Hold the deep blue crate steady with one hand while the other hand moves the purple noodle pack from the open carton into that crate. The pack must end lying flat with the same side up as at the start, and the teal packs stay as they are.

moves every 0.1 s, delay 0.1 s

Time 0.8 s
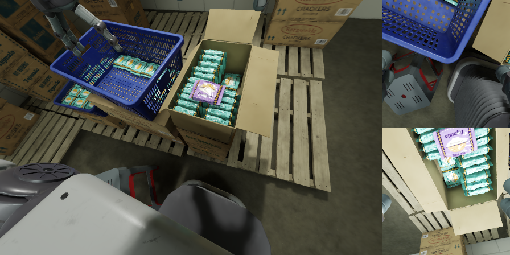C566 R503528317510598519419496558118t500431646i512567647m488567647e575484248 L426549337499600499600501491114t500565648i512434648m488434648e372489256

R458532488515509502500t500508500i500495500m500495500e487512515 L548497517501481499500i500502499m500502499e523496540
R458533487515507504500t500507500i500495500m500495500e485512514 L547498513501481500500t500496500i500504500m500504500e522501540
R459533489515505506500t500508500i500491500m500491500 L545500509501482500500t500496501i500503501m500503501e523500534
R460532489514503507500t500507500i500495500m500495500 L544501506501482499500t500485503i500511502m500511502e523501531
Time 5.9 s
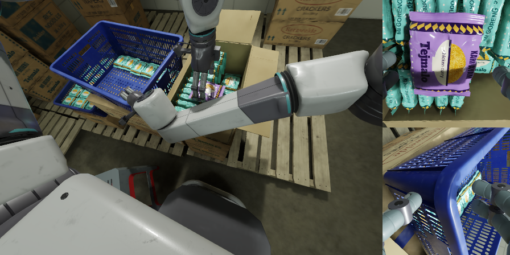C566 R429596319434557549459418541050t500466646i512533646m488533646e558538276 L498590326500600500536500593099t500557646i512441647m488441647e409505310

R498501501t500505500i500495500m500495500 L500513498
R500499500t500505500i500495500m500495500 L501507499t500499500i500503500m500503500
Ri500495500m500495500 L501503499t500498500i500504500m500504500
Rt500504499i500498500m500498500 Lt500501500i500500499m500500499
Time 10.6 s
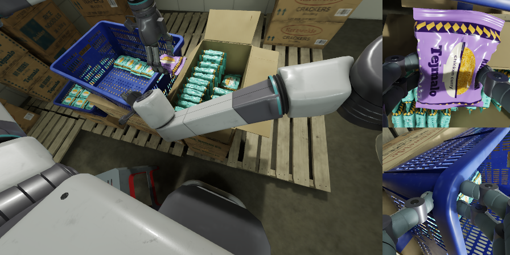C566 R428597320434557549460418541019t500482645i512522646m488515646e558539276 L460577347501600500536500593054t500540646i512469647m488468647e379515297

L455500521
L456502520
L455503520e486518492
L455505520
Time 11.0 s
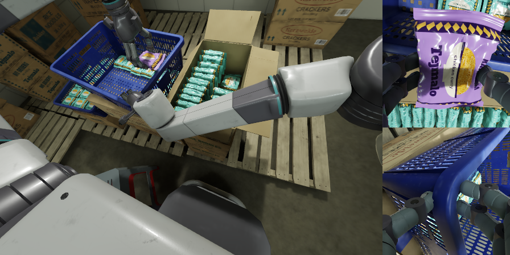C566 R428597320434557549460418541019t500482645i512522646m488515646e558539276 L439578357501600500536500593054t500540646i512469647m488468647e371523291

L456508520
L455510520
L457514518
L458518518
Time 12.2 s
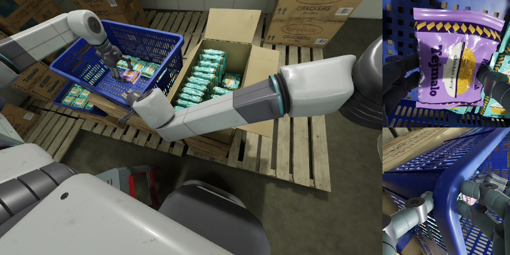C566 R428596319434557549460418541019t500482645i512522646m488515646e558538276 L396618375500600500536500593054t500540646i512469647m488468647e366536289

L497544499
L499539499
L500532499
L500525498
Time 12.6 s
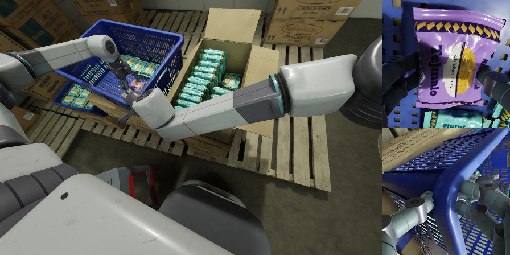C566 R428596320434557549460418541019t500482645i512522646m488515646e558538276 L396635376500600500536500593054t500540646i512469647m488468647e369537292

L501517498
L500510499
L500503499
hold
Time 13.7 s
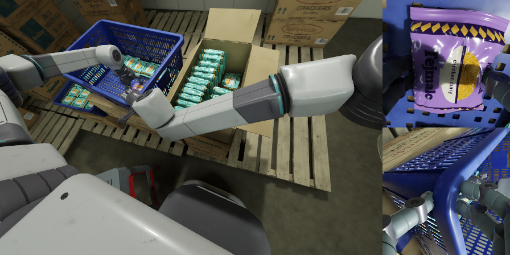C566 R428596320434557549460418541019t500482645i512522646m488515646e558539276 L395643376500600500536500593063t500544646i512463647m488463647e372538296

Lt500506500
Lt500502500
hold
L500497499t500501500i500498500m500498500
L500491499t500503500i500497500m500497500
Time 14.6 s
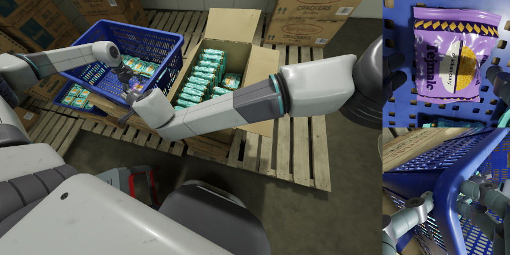C566 R428596319434557549460418541020t500482645i512522646m488515646e558538276 L395635376500600500536499593089t500554646i512448647m488447647e369536292

Rt500501500i500500499m500499500 L500450498t500505500
R501498498t500500499i500501500m500501500 L500448498
R503497497t500499499i500502500m500502500 L500447499
R507493494t500491500i500508501m500512500 L501446499
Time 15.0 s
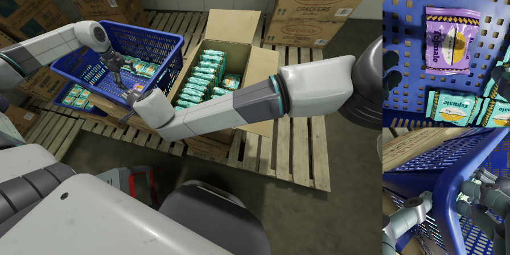C566 R428597320434557549459418541022t500481646i512523646m488516647e558539276 L396618376500600501536499593099t500558646i512443647m488443647e366536288

R510489490t500495500i500503501m500508500 L501447498
R515485486t500491500i500507501m500511500e514489498 L500448497
R519482482t500497500i500504500m500504500e519485496 L500448498
R520480482t500493500i500509500m500507500e520485495 L500454498e505489504
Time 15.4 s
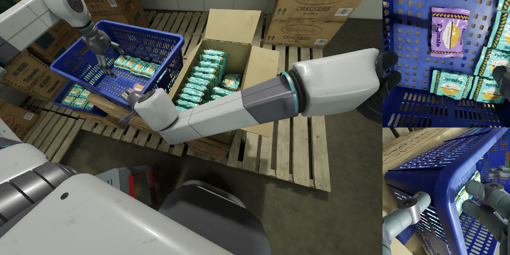C566 R432592316434557549460418541036t500474645i512528647m488525647e563536275 L396594376500600501536499593100t500559646i512442647m488443647e365533286

R519481483t500492500i500510500m500508500e519486495 L501460498e505490505
R515486486i500507500e515490496 L500474498
R511489490i500503500e510493497 L500481500
R505494494i500499500e504496498 L500489499
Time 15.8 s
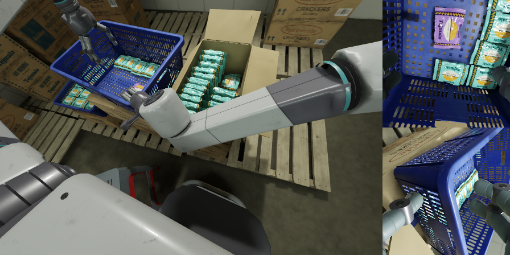C566 R441585309434557549460418541055t500464645i512538647m488534647e572529273 L395577376500600500536500593100t500559646i512442647m488443647e365529286

R502497497i500498500e501499499
Re499500500
hold
hold
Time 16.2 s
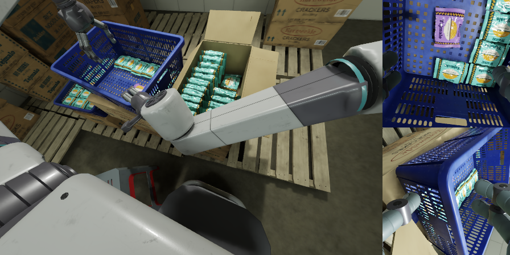C566 R442584308434557549460418541055t500463645i512537647m488535647e573529273 L395576376500600500536500593100t500559646i512442647m488443647e366529287

hold
hold
hold
hold
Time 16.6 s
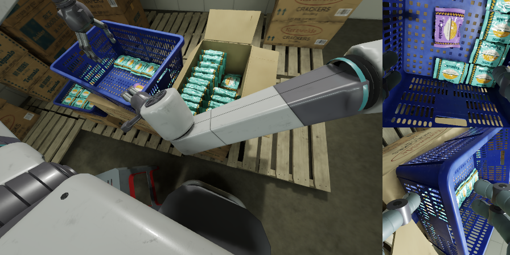C566 R442584308434557549459418541055t500463645i512536647m488535647e573528273 L395576376500600500536500593100t500559646i512442647m488443647e366529287

hold
hold
hold
hold
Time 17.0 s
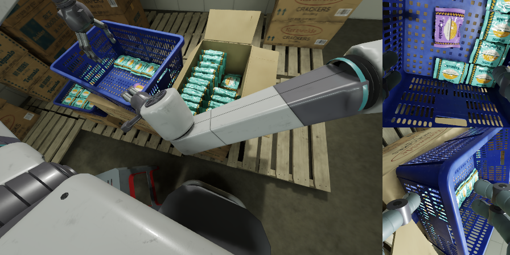C566 R442584308434557549459418541055t500463645i512536647m488535647e573528273 L395576376500600500536500593100t500559646i512442647m488443647e366529286

hold
hold
hold
hold
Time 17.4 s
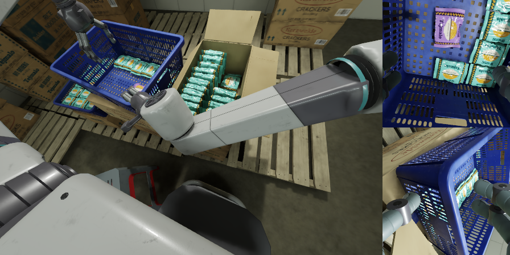C566 R442584308434557549459418541055t500463645i512536647m488535647e573528273 L395576376500600500536500593100t500559646i512442647m488443647e366529287

done
